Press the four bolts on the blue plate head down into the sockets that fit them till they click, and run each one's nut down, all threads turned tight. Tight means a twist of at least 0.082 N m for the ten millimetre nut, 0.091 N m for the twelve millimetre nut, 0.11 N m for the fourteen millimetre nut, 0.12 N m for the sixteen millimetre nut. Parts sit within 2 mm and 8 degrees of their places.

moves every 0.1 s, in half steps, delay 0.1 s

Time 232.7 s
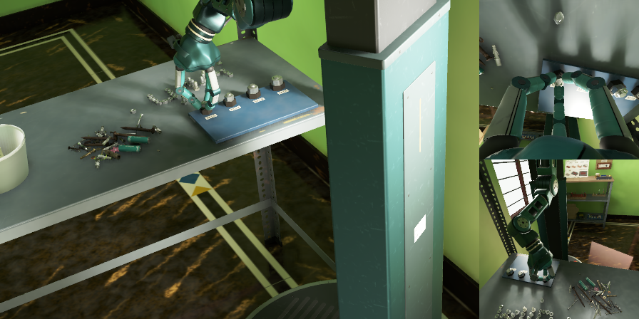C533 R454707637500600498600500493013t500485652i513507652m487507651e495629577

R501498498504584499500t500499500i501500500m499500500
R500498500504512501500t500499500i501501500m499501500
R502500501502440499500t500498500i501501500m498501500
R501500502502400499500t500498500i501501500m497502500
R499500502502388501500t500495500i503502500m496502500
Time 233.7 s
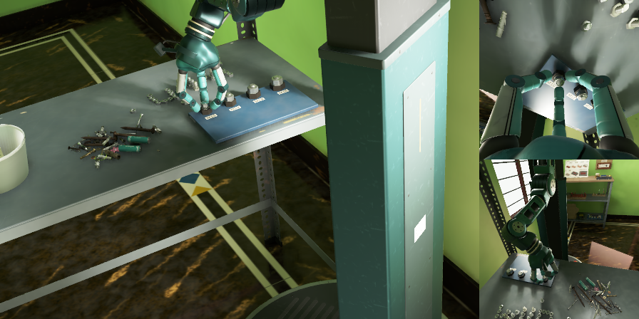C533 R454706637500600501568500573027t500478652i518511652m482511652e488624594

R500500500498384499500
R500498500501384498500
R498498499501386498500
R498500499500384500500
R498500499500384500500
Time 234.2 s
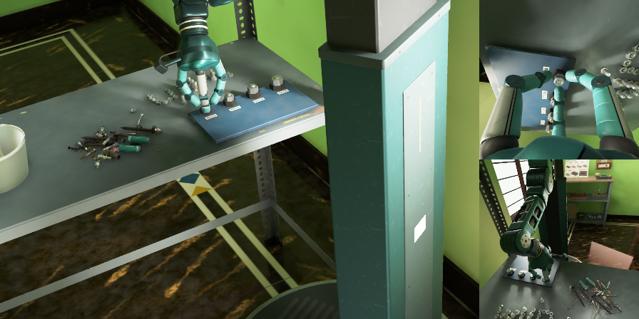C533 R454706637500600501472500596027t500478652i519511652m481511653e478618603

R500500500500384500500
R500500500501384498500
R500500500501384498500
R499500498500384500500
R501500498500384500500
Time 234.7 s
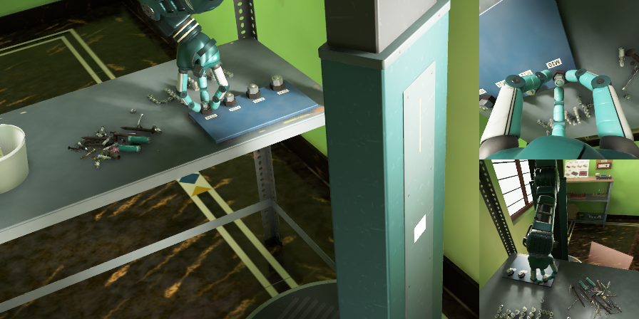C533 R454707637500600500403500524027t500478652i519511652m481511653e476622594

R501500498500384500500
R500500500501386498500
R500500500502384501500
R501500498502384501500
R503500497500386500500t500503500i498499500m503499500
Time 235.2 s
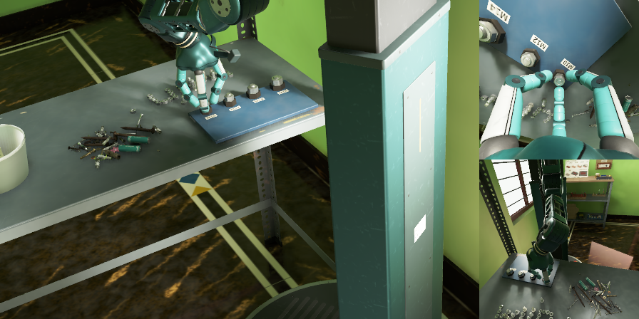C533 R454706637500600500430499428027t500478652i519511652m481511653e487628579

R502500499500388500500t500505500i496498500m504497500
R500500500502400501500t500505500
R499500502502438501500t500505500i496498500m505497500
R501500502502476501500t500501500i499500500m501499500
R500500500t500504498i495497498m505497497
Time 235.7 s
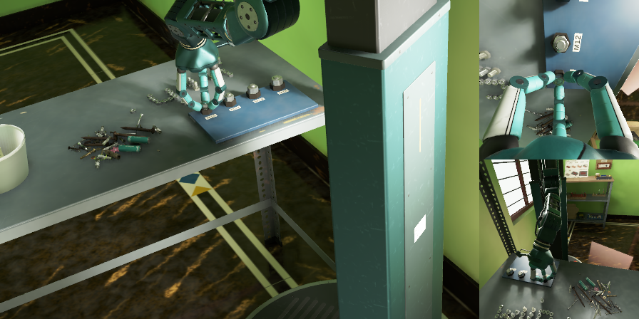C533 R454706637501600500501500400017t500484653i515509652m486508653e495630571

Rt500507497i492495496m509495495
R500500500499508502500t500504498i495497498m506497497
R500500500498538501500t500504498i495497497m506497497
R501500498498576499500t500505498i494496497m507496497
R500500500500602500500i493496496m508495496
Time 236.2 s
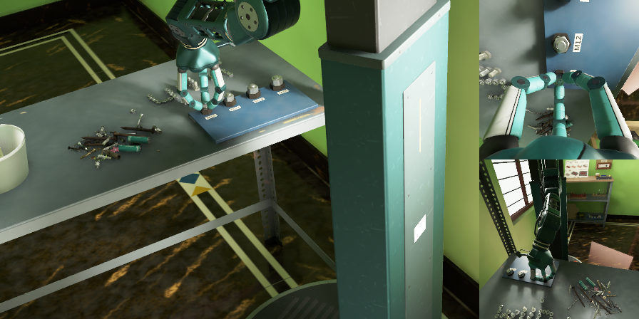C533 R454706637500600500484499401014t500485652i513508652m487508652e492629573

R500500500500612500500t500506497
R500500500500616500500t500507497i492495496m510494495
R500500500499616498500t500508496i491495495m511494494
R500500500499616498500i490494495
R500500500498616499500
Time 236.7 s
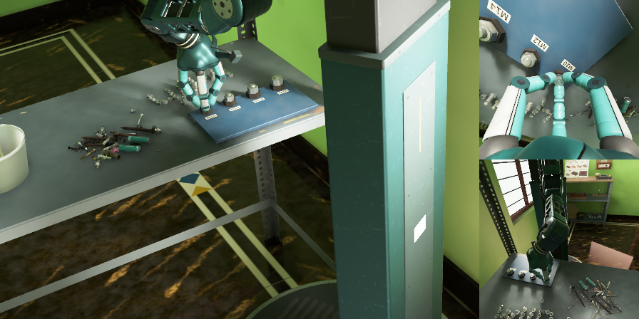C533 R454707637500600500408500461013t500486652i513507651m487507652e480625587

R500500500500616500500
R500500500500616500500
R500500500498614499500
R500500500498616499500
R500498500500616500500
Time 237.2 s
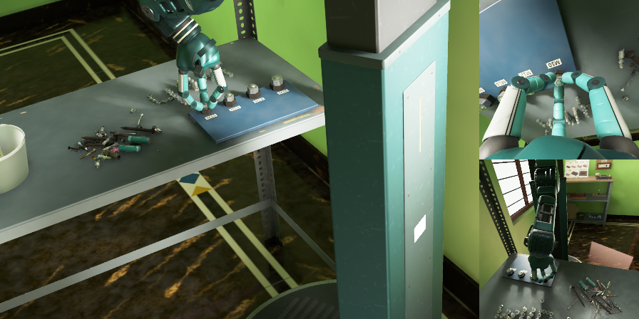C533 R454707637500600500420500560012t500486651i513507651m487507652e475618601

R500498500500616500500
R500500500499616502500
R502500501499616502500
R502500501500616500500
R500500500500616500500
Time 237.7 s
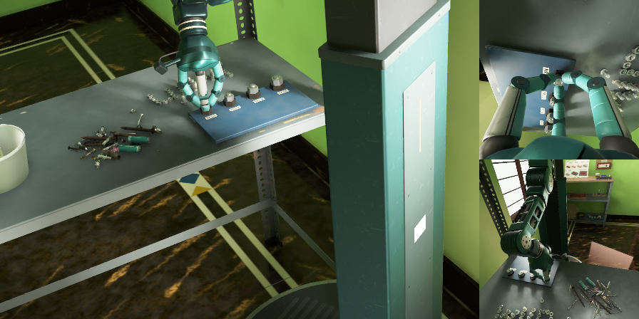C533 R454707637500600500511500599013t500486651i513507651m487507652e483621600

R500500500500616500500
R500500500502616501500
R500500500502616501500
R500500500502616501500
R502500501499614502500
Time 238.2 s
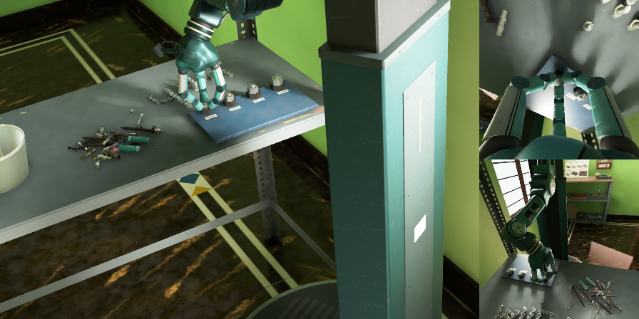C533 R454707637501600500592499540012t500485651i513507651m487507652e493628584

R502500499500614500500t500506497i493495496m508495496
R500500500502608501500t500502499i498498499m503498499
R501500498502590501500t500499500i501500500m499500500
R500500500502530501500i501501500m499501500
R500500500500466500500t500499500i502501500m498501500
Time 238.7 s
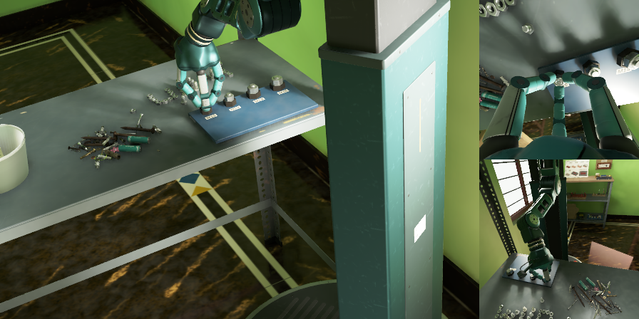C533 R454707637500600500589500454015t500484652i514508652m486508652e497630572

R500502500500418500500t500498500i502501500m498501500
R500500500500394500500t500496500i503502500m497502500
R500500500500384500500
R499500502500384500500
R499500502500384500500i502501500m498501500
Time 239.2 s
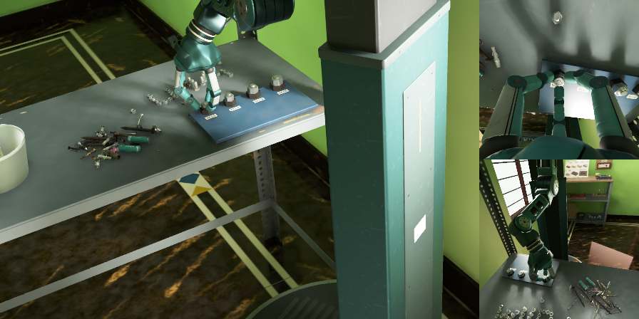C533 R454707637500600501595500532023t500480652i517510652m483510652e492627586

R500498500498384499500t500499500m498501500
R500498500498384499500
R498500499498384499500
R498500499500384500500
R498498499500384500500t500499500i501501500
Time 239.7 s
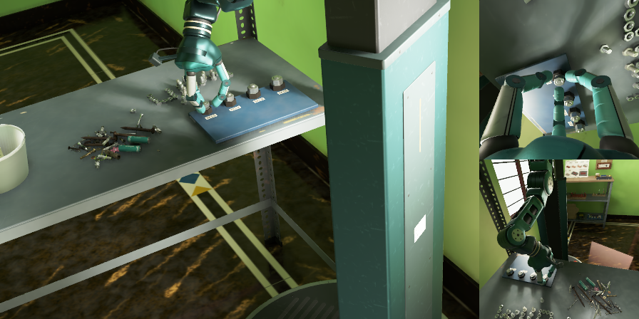C533 R454707637500600500520500598026t500479652i518511652m481511652e482621601

R498498499501384498500
R498500499501384498500
R500500500498384499500i500500501
R500500500498384499500
R500500500500384500500
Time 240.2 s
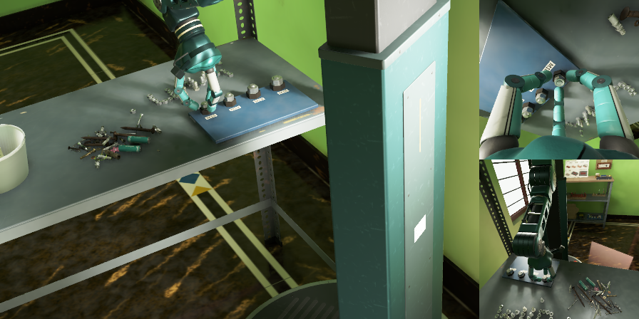C533 R454707637499600500425500567027t500478652i519511652m481511652e475619600

R501500498502384501500
R501500498502384499500
R501500498501384498500
R500500500500384500500
R500500500500384500500
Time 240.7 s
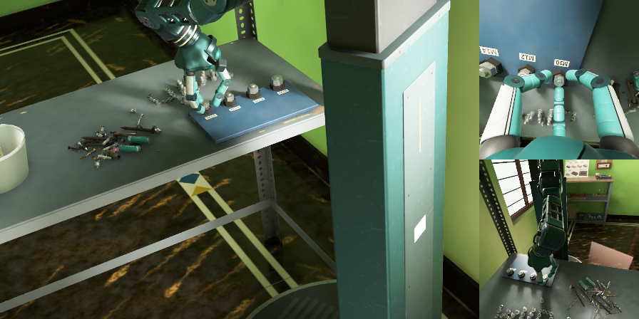C533 R454707637500600500405500469027t500478652i519511653m481511652e481625586

R501500498502384501500
R501500498502384501500
R502500499500384500500
R502500499500388500500t500502501i497498500m502499501
R500500500501402502500t500504501i495497500m503498501
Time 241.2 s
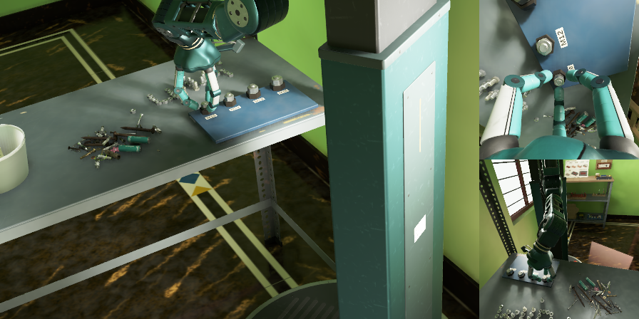C533 R454707637501600499479499402027t500478652i519511653m481511652e494629572

R500500500501428502500t500504500m504498500
R500500500500492500500t500506500i495497500m505497500
R500502500500556500500t500503499i496498498m504498498
R499500502500596500500t500506497i493496496m508496496
R500500500500610500500t500509495i489494493m511494493
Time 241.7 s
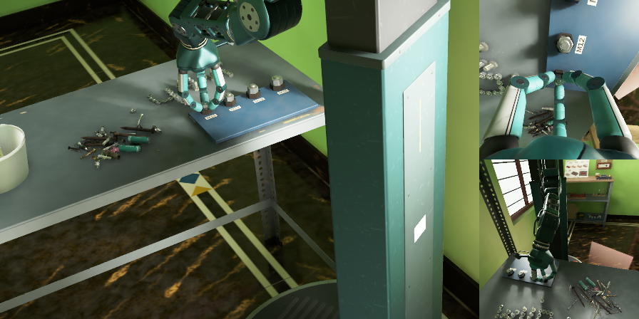C533 R454707637500600499491499400015t500483653i513508653m486508652e493629573

R499500502501614498500i489494494m511494494
R499498502501616498500
R499498502500618500500
R499498502500618500500
R499498502500616500500
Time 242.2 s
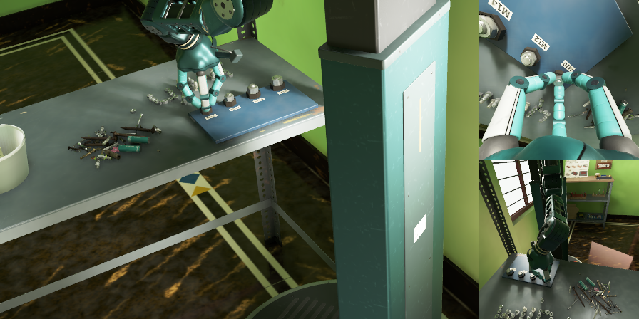C533 R454707637499600500410499457013t500484651i512507652m487507651e480625586

R501498502498616499500
R501498502498616499500
R502498501498616499500
R502498501500618500500
R502498501499618502500
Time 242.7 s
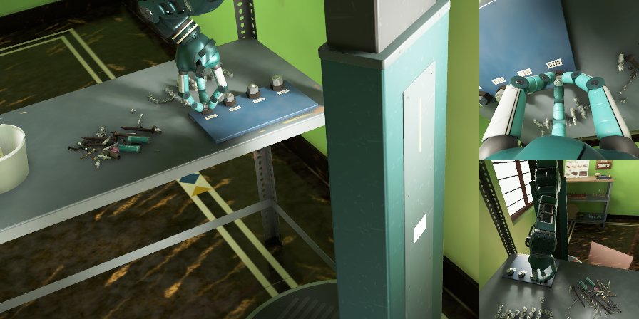C533 R454707637500600501417500555013t500485651i512507652m487507652e475619600

R502498501499618502500
R502498501498616501500
R502498501498618501500
R502500501499618502500
R501500498501618502500
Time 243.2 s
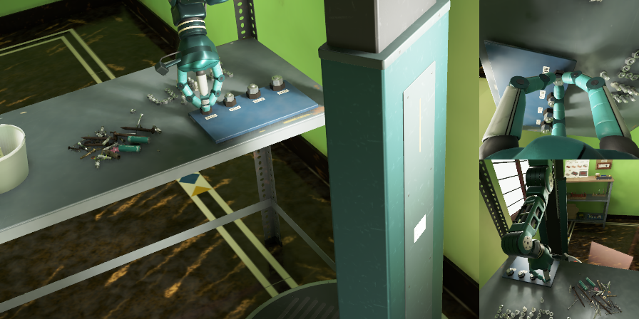C533 R454707637501600500506500600013t500485651i513507652m488507651e482620601

R501498498501618502500
R501498498501618502500
R501500498501618502500i488493493m511494494
R500500500501618502500
R500498500501618502500t500506498i491495495m508496496
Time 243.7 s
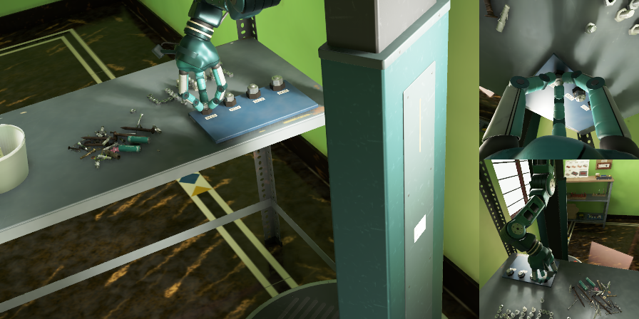C533 R454707637501600500589499546013t500485651i512507652m488507651e492627585

R500498500502612501500t500502499i497498498m503498498
R498498499502600501500t500500499i501500500m500500499
R498498499503564503500t500499500i501501500m499501500
R498498499503528503500t500498500i502501500m498501500
Rt500498500m498501500
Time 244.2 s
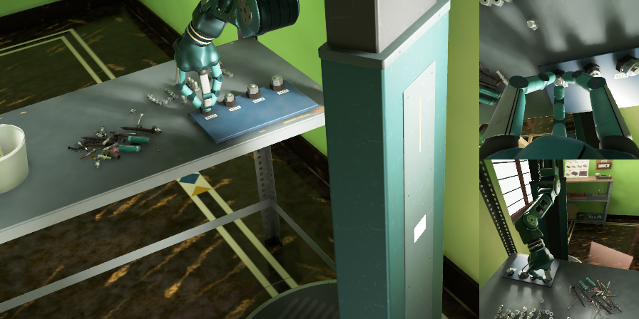C533 R454707637500600499595500469016t500483652i515508652m486508652e496629574

Rt500497500i502501500m497502500
Ri502501500
R499500502502496501500i502501500
R502500501500478500500t500499500i503501500m498501500
R502500501500456500500t500498501m498501501
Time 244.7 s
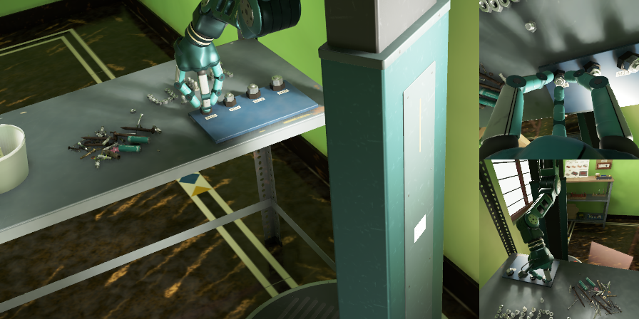C533 R454707637500600500595500470023t500480652i517510652m483510652e496629574

R501500502500426500500
R499500502500400500500
R499500502500388500500
R499500502500384500500
R499498502500384500500m499500500
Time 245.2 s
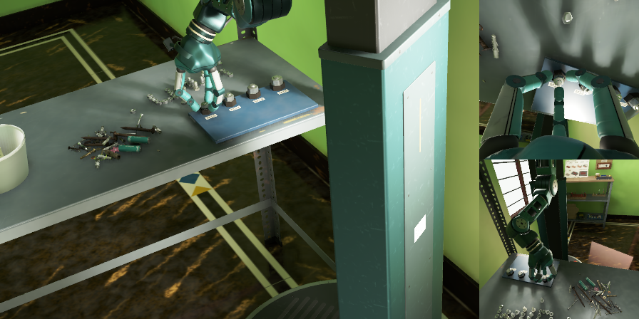C533 R455707637500600501589500546027t500478653i519511652m481511653e491626588

R498498499498384499500
R498498499498384499500
R498500499499384498500
R500500500501384498500
R500498500500384500500
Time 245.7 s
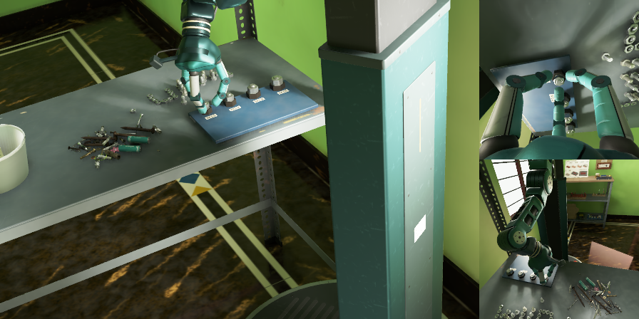C533 R455707637500600500504500600027t500478653i519511652m481511653e481619602

R498498499500384500500
R498500499500384500500
R498500499500384500500
R500500500501384498500
R501500498501386498500
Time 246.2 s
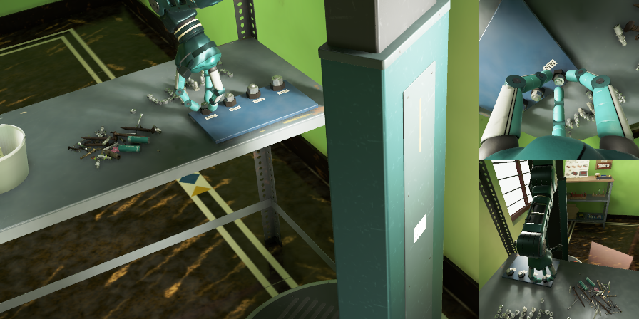C533 R454707637499600500416499554027t500478653i519511652m481511653e475620598

R501500498501384498500
R501500498500384500500
R501500498500384500500
R501500498500384500500
R500500500502386501500
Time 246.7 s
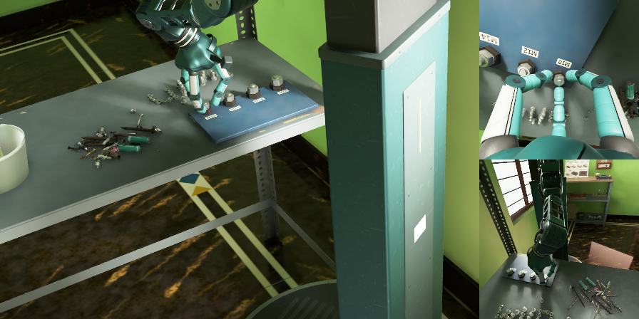C533 R454707637500600499411500454027t500478653i519511652m481511653e483626583

R500500500502384501500
R502500499500386500500
R502500499500392500500
R501502498499400502500
R500500500501410502500t500506500i496498500m504497500
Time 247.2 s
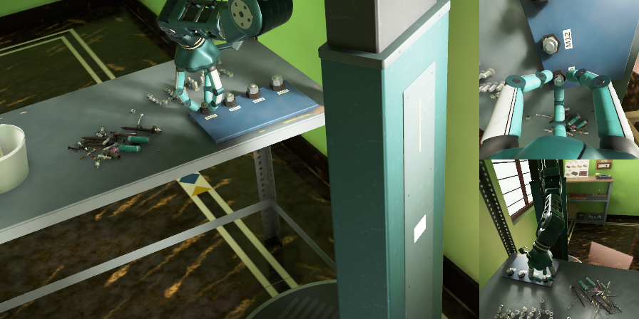C533 R454707637500600499491499400027t500478653i519511652m481511653e495629572

R501500502502428501500
R502500501502468501500t500506500i496498500m505497500
R500500500500524500500t500503500i496498500m504497500
R501500498500568500500t500504498i496498498m504497498
R500500500500594500500t500507497i492495496m508496496
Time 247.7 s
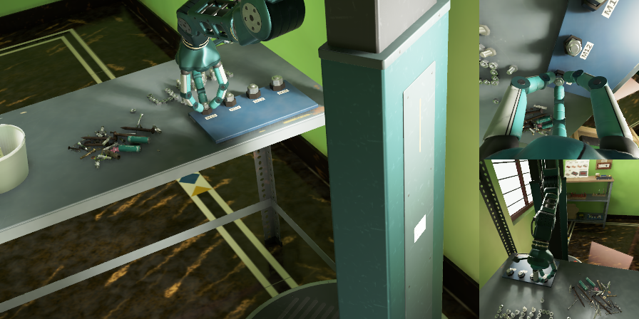C533 R454707637500600499516499401016t500484653i514508653m486508653e496630571

R502500501500606500500t500511494i489493493m511493493
R499500502501612498500
R499500502501614498500i491495495
R499500502500616500500t500509496
R499500502500618500500t500508496
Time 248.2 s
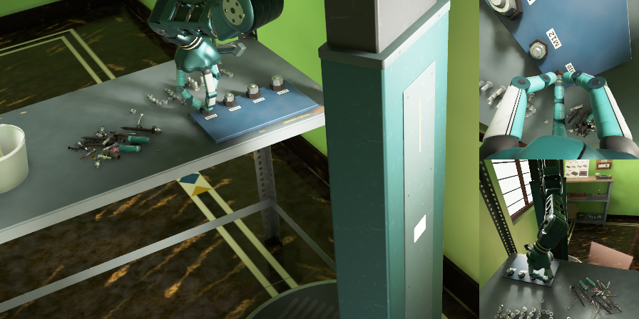C533 R454707637500600500428500430014t500486652i513507651m486508652e484627581

R499498502498618499500
R500498500498616499500
R499498502500616500500
R499498502500618500500
R499498502499618502500
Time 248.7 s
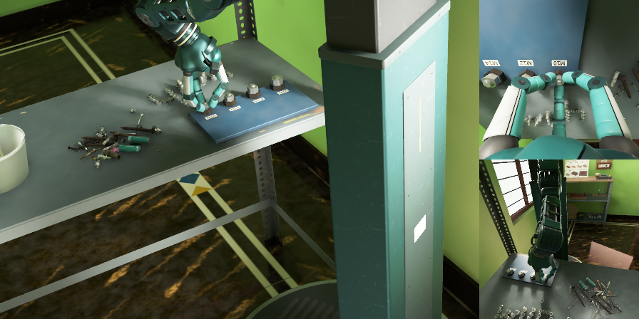C533 R454707637500600501404500527014t500486652i513508652m486508652e475620597

R499498502499618502500
R499498502499618502500
R499498502499616502500
R501498502499616502500i489494494
R501498502499618502500
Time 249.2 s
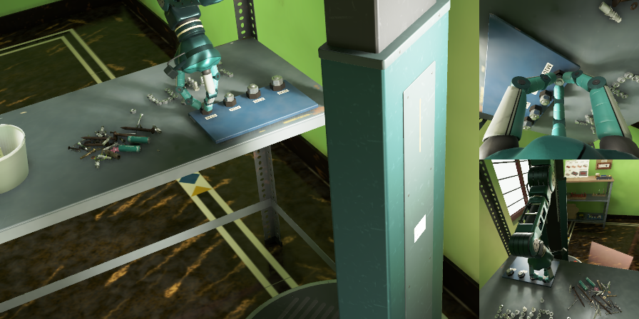C533 R454707637501600501474500597014t500486652i514508652m487508652e479619603

R499498502499618502500
R499498502501618502500
R501498502501620502500
R502498501501618502500
R500498500501618502500
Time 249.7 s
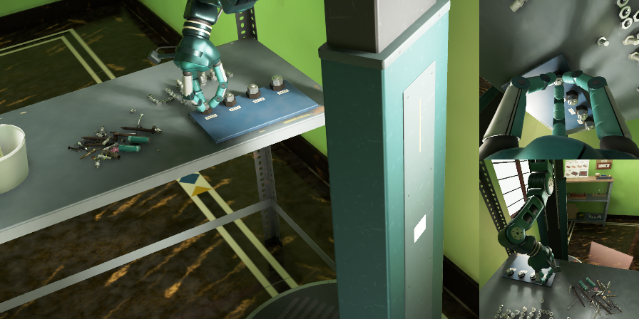C533 R454707637501600499571500571013t500485652i514508652m487507651e490625591

R499500502503618503500t500507497i492496496m507496496
R499498502503612503500t500502499i498499499m502499499
R500498500503592503500t500499500i501500500m499500500
R500498500502522501500t500499500i501501500m499501500
R499498502502448501500t500498500i502501500m498501500
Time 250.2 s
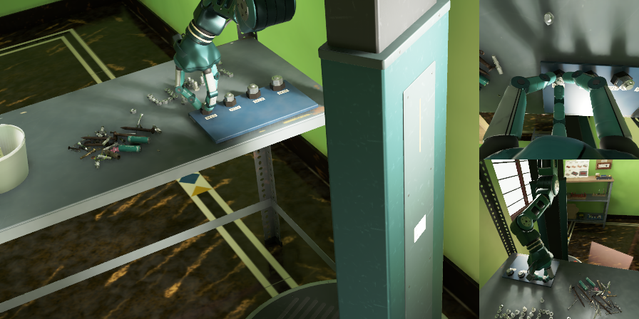C533 R454707637500600499599500489016t500484652i514508652m487508651e495629578

R501500504502404501500t500498500i502501500m497502500
R499500504499390502500t500496500i503502500m497502500
R499500502499384502500t500497500i502501500
R498498499500384500500
R498498499500384500500t500499500i501501501m498501501
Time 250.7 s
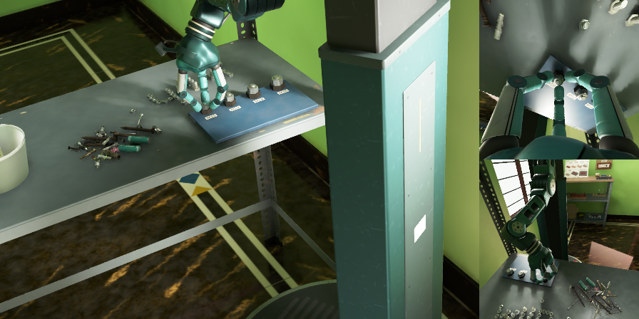C533 R455707637500600500571500571023t500480652i517510652m484509651e488624593

R498498499498384499500t500499500m498501501
R500500500498386499500m498501501
R500500500500386500500t500499500i501501500
R498498499500384500500
R498498499500384500500
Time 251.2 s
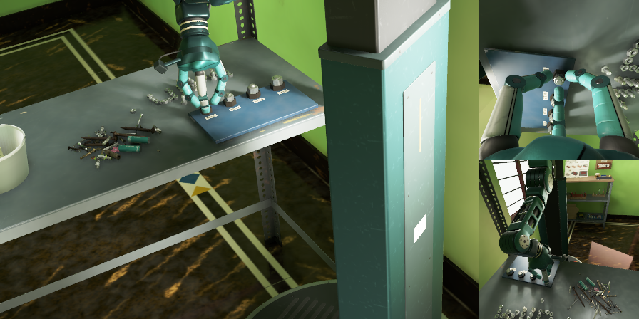C533 R455707637499600500475500597026t500478652i519511653m482511652e478618603

R498500499501384498500
R498500499501386498500
R500500500500384500500
R500500500500384500500
R501500498500384500500
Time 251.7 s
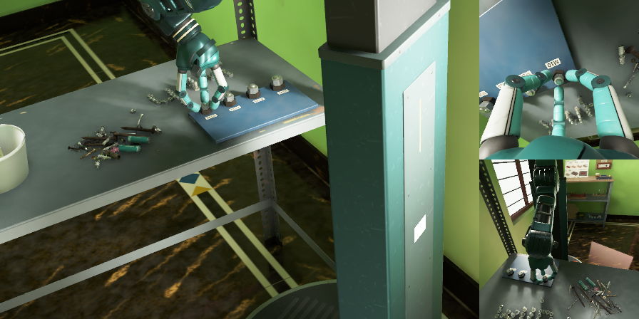C533 R454707637499600500404499527027t500478652i519511653m482511652e476621594

R501500498502384499500
R502500499502384499500
R500500500500384500500
R501500498500384500500
R501500498500386500500
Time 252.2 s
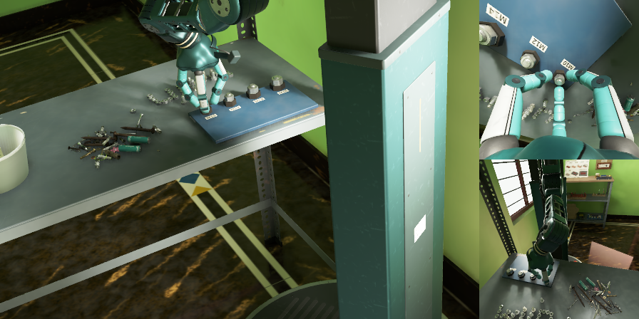C533 R454707637500600499428500430027t500478652i519511653m482511652e486628579

R502500499500388500500
R502500501499390502500t500502500i498499500m502499500
R501500498501400502500t500505500i496497500m504498500
R500500500501412502500
R501500502502436501500t500505500i495497500m504497500
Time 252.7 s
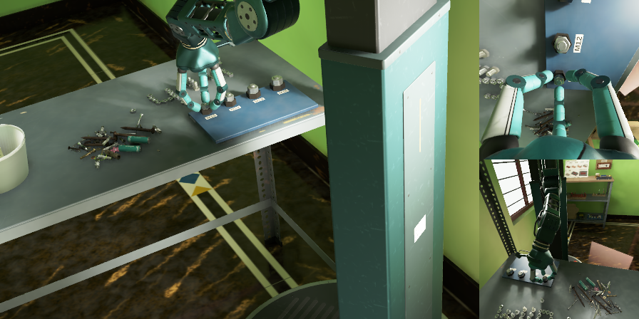C533 R454707637500600499516499401022t500481652i517510653m484509653e496630570

R501500502502468501500t500501499i498499499m501499499
Rt500505498i494496497m506496497
R500502500500498500500t500507497i492495495m509495495
R500500500t500504499i495497498m506497498
Ri495497497m506496497
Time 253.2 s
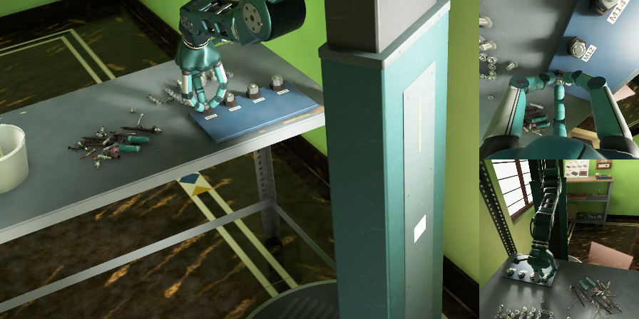C533 R454707637500600500537500407014t500485652i513508652m486508652e497630569

Rt500504498i493496497m507496497
R500500500500514500500t500508496i489494494m512493494
R500500500500536500500t500509496i488493494m513493493
R500500500498560499500t500509496
R500500500500582500500t500509495i488493493
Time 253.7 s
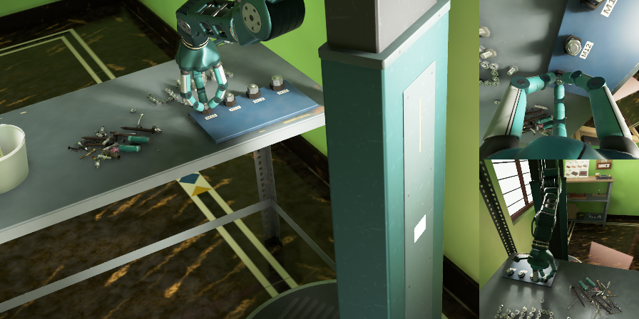C533 R454707637500600499515499401013t500485652i512507651m487507652e496630570

R500500500500596500500t500510495m513492492
R500500500500604500500t500512494i486492491m515491491
R500500500500610500500t500513493i484491490m517490489
R499500502501610498500
R499500502499608498500
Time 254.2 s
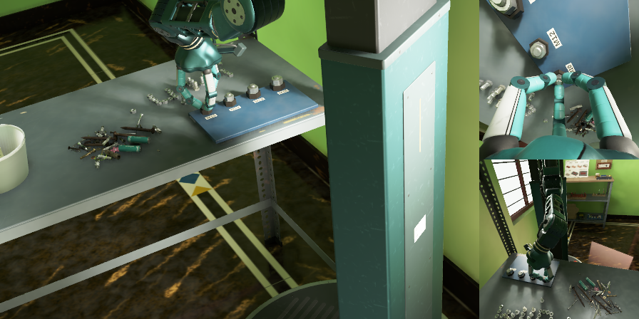C533 R454707637499600500430500428012t500486651i512507651m487507651e486628580

R499500502498606499500
R500500500500604500500
R500498500500600500500
R499498502498598499500
R499500502498592501500
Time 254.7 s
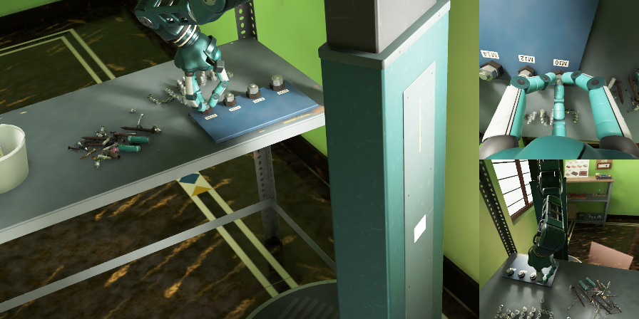C533 R454707637500600500401500512012t500486651i512507651m488507651e476622593

R500500500499582502500
R500498500500564500500
R500498500500542500500t500508496i489494494m511494494
R499502502499520502500t500502499i497498499m503498499
R502508499499500502500t500496502i503501501m497502501
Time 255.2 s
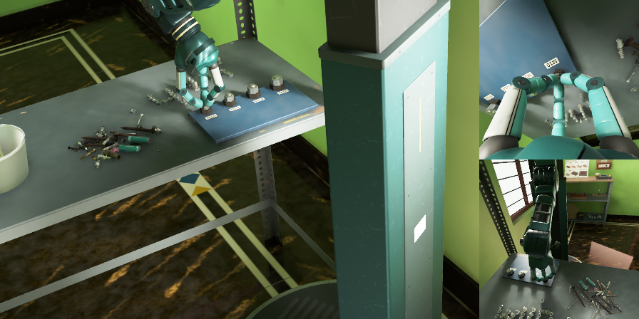C533 R454706637500600500418500557006t500489649i510506650m490506650e474619600

R502508499500472500500t500495502i503502501m496502501
R502508499500444500500t500494502i504502501m495503502
R501508498500414500500t500493502i505503501m495503501
R501506498500392500500t500493502i505503501
R500502500500382500500
